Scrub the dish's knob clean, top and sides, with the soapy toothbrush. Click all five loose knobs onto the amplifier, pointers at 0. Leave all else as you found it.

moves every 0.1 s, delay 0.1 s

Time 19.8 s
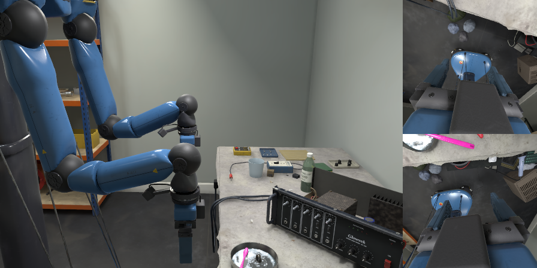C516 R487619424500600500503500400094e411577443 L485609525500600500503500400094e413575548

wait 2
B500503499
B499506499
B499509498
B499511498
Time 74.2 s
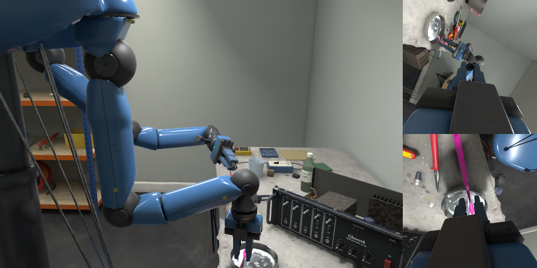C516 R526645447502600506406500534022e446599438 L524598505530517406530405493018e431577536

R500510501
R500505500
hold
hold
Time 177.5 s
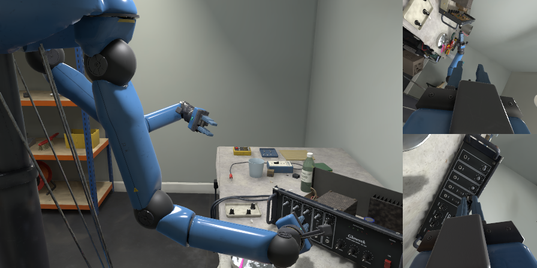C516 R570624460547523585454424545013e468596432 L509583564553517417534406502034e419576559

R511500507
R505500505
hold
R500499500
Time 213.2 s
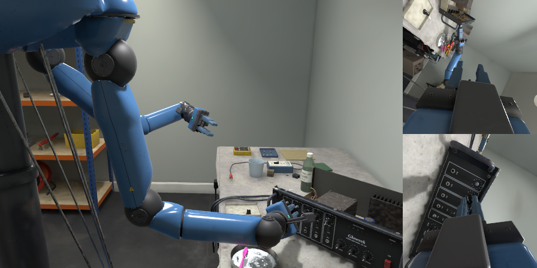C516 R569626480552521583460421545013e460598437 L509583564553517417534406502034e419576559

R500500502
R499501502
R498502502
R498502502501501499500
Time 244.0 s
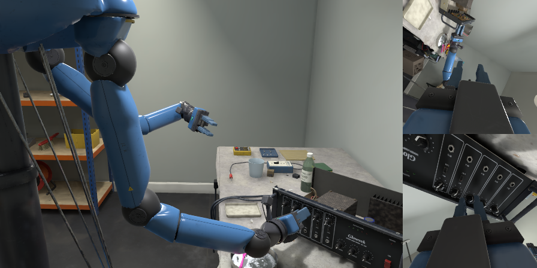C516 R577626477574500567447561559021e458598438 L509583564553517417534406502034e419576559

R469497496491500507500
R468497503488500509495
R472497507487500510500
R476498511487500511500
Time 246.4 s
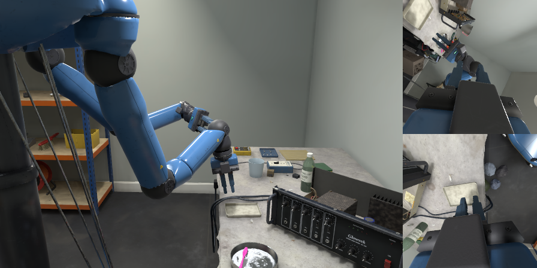C516 R523631523515599493401515500016e467592466 L509583564553517417534406502034e419576559

R497517516488500509500
R497518512491500507500
R498518506496500504500
R499514501
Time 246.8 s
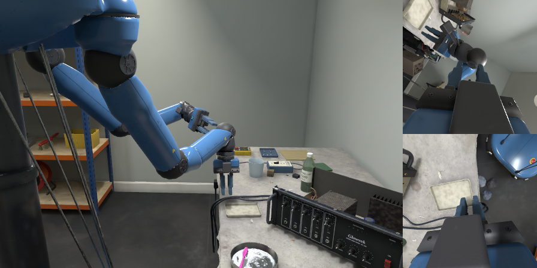C516 R521638531501597474400501499016e475584480 L509583564553517417534406502034e419576559

hold
R500501499
hold
hold
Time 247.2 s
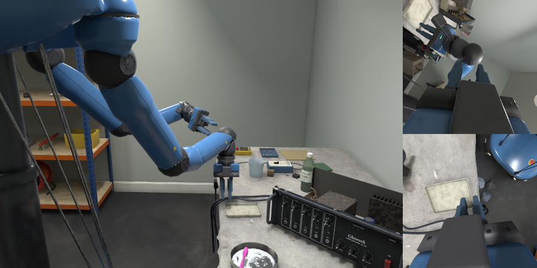C516 R521642531500597474400500499016e476583480 L509583564553517417534406502034e419576559

R499509498
R497518497
R498521497
R499519499500499500500
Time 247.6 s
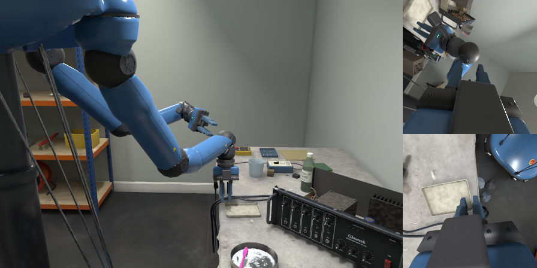C516 R521646530500597474400500499016e475583480 L509583564553517417534406502034e419576559

R500514500
R500509500
R500505500
hold
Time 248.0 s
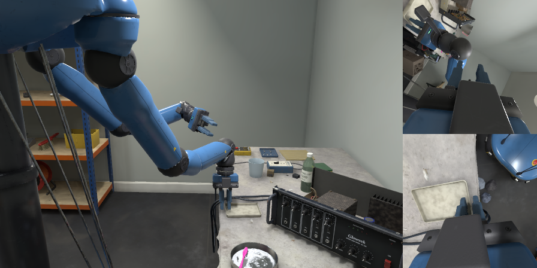C516 R521652530501597474400500498016e476583480 L509583564553517417534406502034e419576559

hold
R500499500500500500484
hold
hold
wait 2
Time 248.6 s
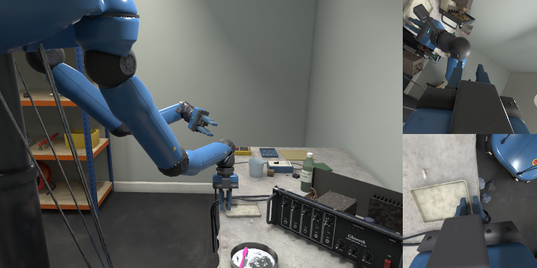C516 R521653530500597474400500498016e476583480 L509583564553517417534406502034e419576559

hold
hold
R499497500
R499493500
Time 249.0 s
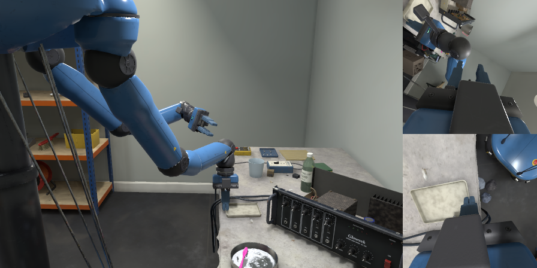C516 R521653530500597474400500498001e476583480 L509583564553517417534406502034e419576559

R500487500
R500481500
R500478499
R500479499
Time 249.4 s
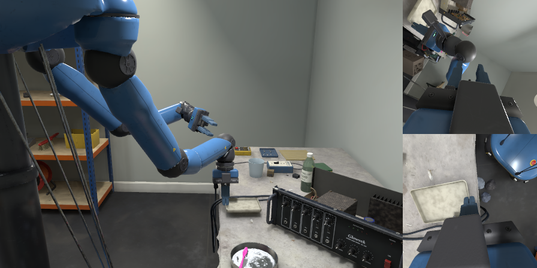C516 R520646530501597474400500498001e475584480 L509583564553517417534406502034e419576559

R500484500
R500491500
R500496500
hold
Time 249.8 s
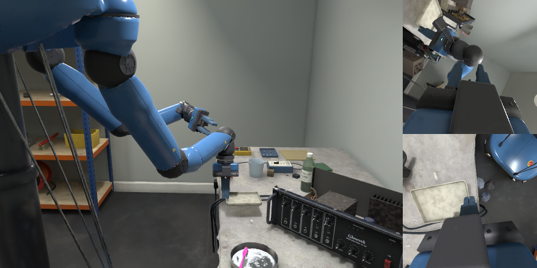C516 R520641530500597474400500498001e475584479 L509583564553517417534406502034e419576559

R500499500
hold
L498498499
L492490497
L485481494
L476472491
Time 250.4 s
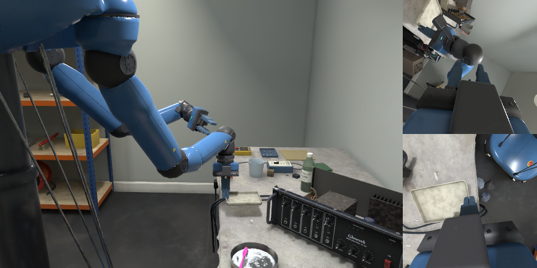C516 R521640530500597474400500498001e475584479 L508581563553517417534406502034e418577558

L469465488
L467461488
R499499502 L467461488
R494498510 L468462488
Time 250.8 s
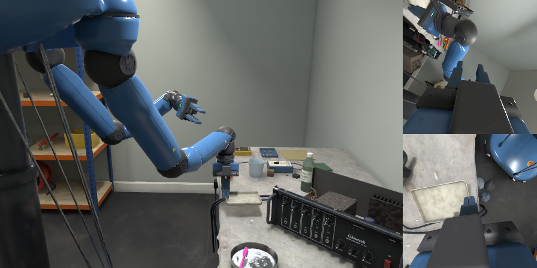C516 R520640530500597474400500498001e475584479 L496567558553517417534406502034e411583554

R488496519 L469462488
R481493528 L470464489
R476491534 L473468491
R472490536 L480476493
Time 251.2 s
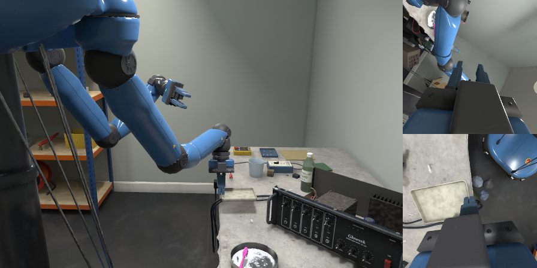C516 R517639536500596474400500498001e474581484 L484553553553518417534406502034e406586553

R471491536 L487484495
R470491534 L494492497
R469491532 L498497499500501500500
R473493526
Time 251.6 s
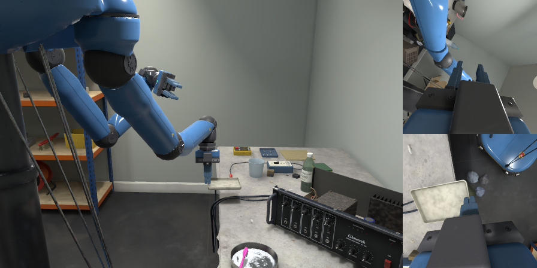C516 R504635551501596474400500498001e471574495 L476543551553517417534406502034e405586554

R479495519
R485496513
R490497509
R495498504
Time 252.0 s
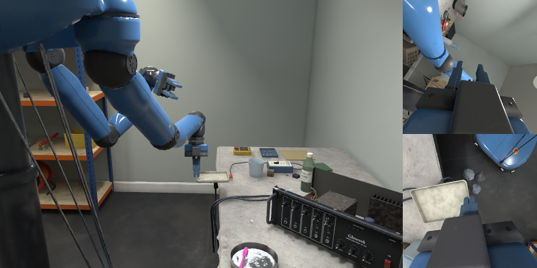C516 R493632562501596474400500498001e467569502 L476543551552517416534406502034e406585554

R498499501
hold
hold
hold
B500502501
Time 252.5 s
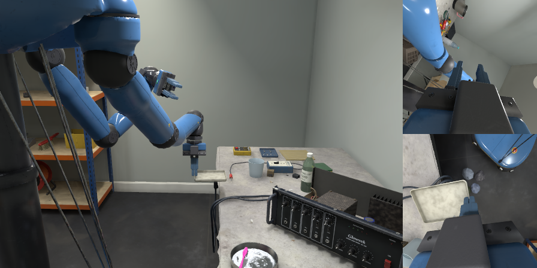C516 R491632563500597474400500498001e467568503 L476543551552517416534406502034e406585554

B501507502
B501513504
B502519505
B502525507
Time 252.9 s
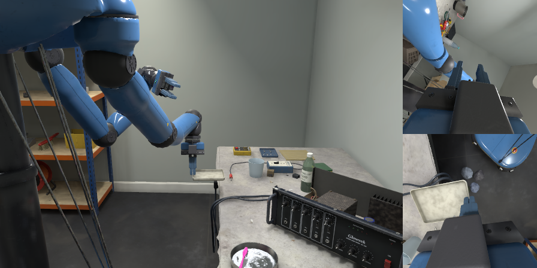C516 R488632567500597474400500497001e465568505 L473543554553518417534406502034e403585556

L498500502 B503530508
B503534510
B503538511
B503542512
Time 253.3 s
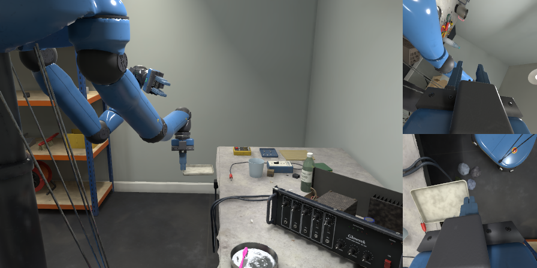C516 R477632581501597474400500494001e456568517 L462543567555517418534406503034e393585567

B504546513
B504550515
B504553516
B504557516
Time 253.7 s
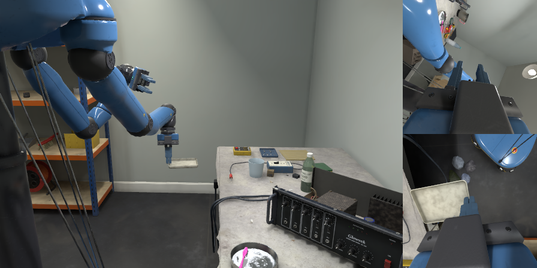C516 R459632601502597474400500490001e441568536 L445543587559517421534406504034e377585583

B505559517
B505562518
B505563518
B505565518
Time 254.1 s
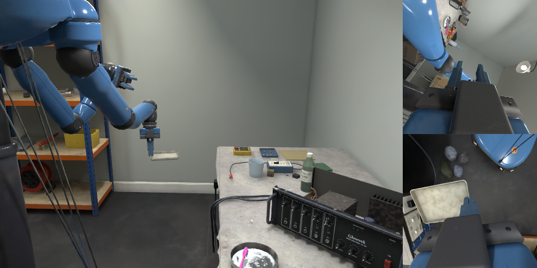C516 R434632625504597474401500485001e421568559 L421543611563517424534406506034e354585602

B505565519
B505566519
B505566519
B505566519
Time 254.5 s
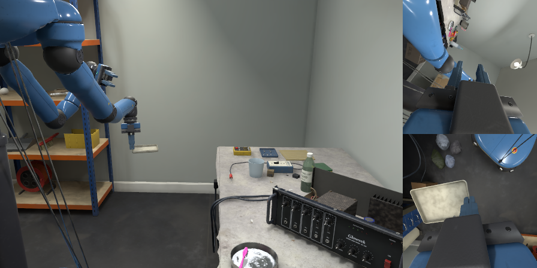C516 R407632651505597474402500479001e398568583 L394543635567517428533406508034e328585623

B505565519
B505564518
B505562518
B505559517
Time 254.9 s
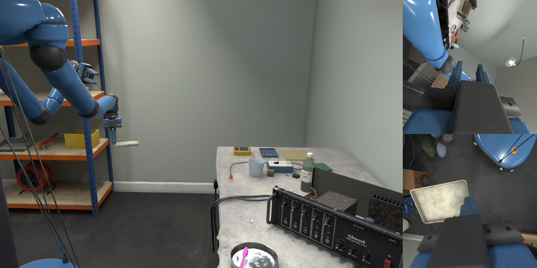C516 R378632674507596475404500473001e372568606 L366543658571517432533406510034e301585641

B504557516
B504554516
B504551515
B504547514
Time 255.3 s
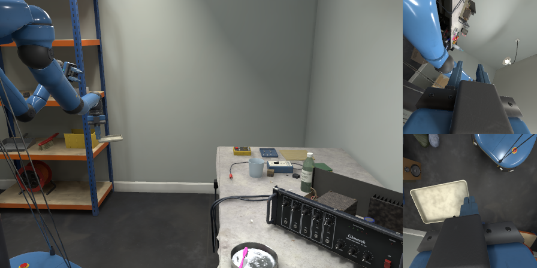C516 R352632692508596475405500469001e349568625 L341543676575517436532406512034e276585656

B504543512
B504539511
B503535510
B502530509
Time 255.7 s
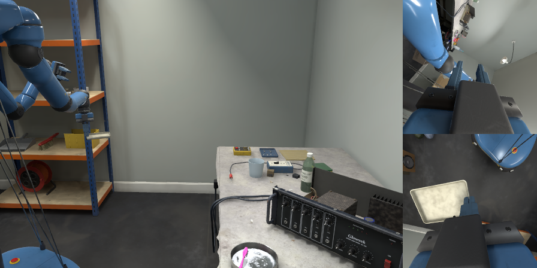C516 R332632705509596475406500465001e331568639 L322543688577517438531406513034e257585667

B502525507
B502519506
B501514504
B501509503
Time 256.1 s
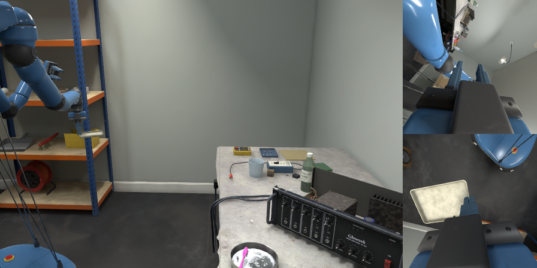C516 R320632712510596476407500463001e320568646 L310543695578517440531406514034e245585673

hold
hold
hold
hold
